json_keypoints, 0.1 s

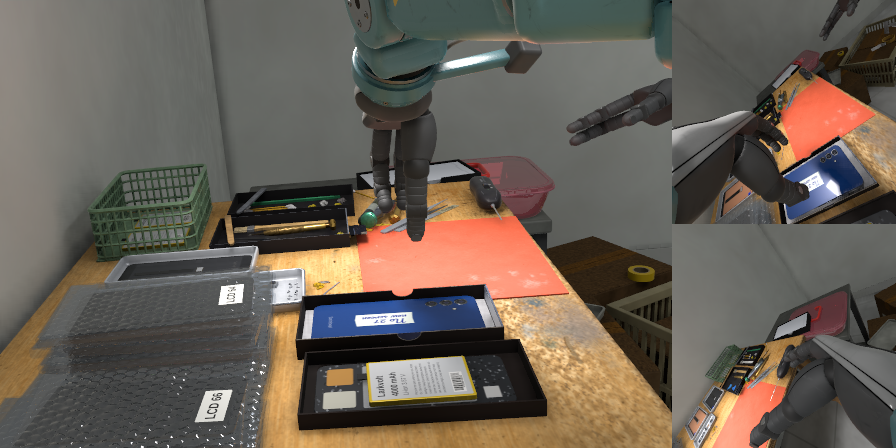R 447 -24 122, 43 87 -24, 82 -49 -30, 96, tips 15 -12 123, 21 106 124, 4 106 125. L 451 361 121, 1 -1 -100, -78 63 -2, 63, tips 15 -8 125, 21 -86 126, 4 -86 125. Camera 41 855 330, 67 -66 -32, -72 -69 -8
{"right": {"points": [395.7, -128.4, 150.2, 399.9, 4.3, 138.9, 495.0, -52.3, 104.2], "thumb": [15.0, -12.0, 123.1], "index": [21.2, 105.6, 124.3], "middle": [4.0, 106.3, 125.3]}, "left": {"points": [449.7, 362.2, 241.1, 419.1, 387.2, 120.4, 483.7, 334.9, 121.8], "thumb": [15.1, -7.8, 124.5], "index": [21.2, -86.0, 125.6], "middle": [3.7, -86.0, 125.1]}}

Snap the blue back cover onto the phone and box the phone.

{"right": {"points": [395.7, -128.3, 150.4, 399.9, 4.4, 139.1, 494.9, -52.2, 104.3]}, "left": {"points": [438.4, 357.7, 272.8, 404.3, 377.9, 152.2, 476.0, 335.7, 153.5], "thumb": [14.9, -7.8, 124.4], "index": [21.2, -86.2, 125.6], "middle": [3.8, -85.6, 125.1]}}
